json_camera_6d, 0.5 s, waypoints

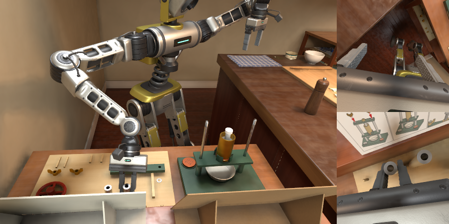R -127 253 705, -6 100 -4, -100 -6 0, 21. L 391 -315 1078, -5 84 53, -69 36 -63, 110. Base. Camera 703, 5 -84 -54
{"right": {"position": [-0.127, 0.253, 0.705], "rotation": [0.006, -0.044, -0.999, -0.998, -0.057, -0.003], "gripper": 0.021}, "left": {"position": [0.391, -0.315, 1.078], "rotation": [0.720, 0.401, -0.566, -0.692, 0.357, -0.627], "gripper": 0.110}, "base": [0.000, 0.000, 0.000]}

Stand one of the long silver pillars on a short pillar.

{"right": {"position": [-0.093, 0.190, 0.681], "rotation": [0.005, -0.046, -0.999, -0.998, -0.055, -0.002], "gripper": 0.015}, "left": {"position": [0.390, -0.315, 1.078], "rotation": [0.720, 0.401, -0.567, -0.692, 0.357, -0.627], "gripper": 0.110}, "base": [0.000, 0.000, 0.000]}
